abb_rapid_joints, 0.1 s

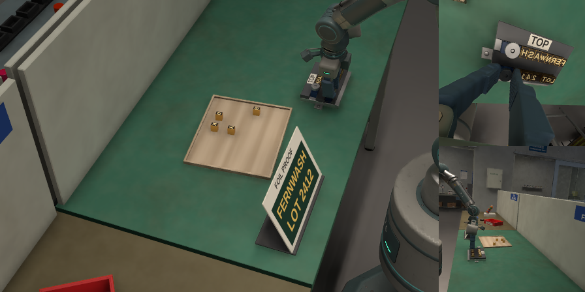R joints 48 15 123 -19 38 168, 292 -366 47, -9 -20 -97, -35 -91 22, 22. Torso joints 39. Base. Camera 547 1064 1225, 3 -71 -70, -100 -2 -3
MoveAbsJ [48.1,15.5,123.2,-19.4,37.5,168.3], vmax, fine, tool0;
g_MoveTo 21.9;
Set_torso [38.9];
Set_base [0.0,0.0,0.0];

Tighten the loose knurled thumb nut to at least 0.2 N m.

MoveAbsJ [47.8,15.7,123.2,-20.3,37.3,169.3], vmax, fine, tool0;
g_MoveTo 32.0;
Set_base [0.0,0.1,0.0];
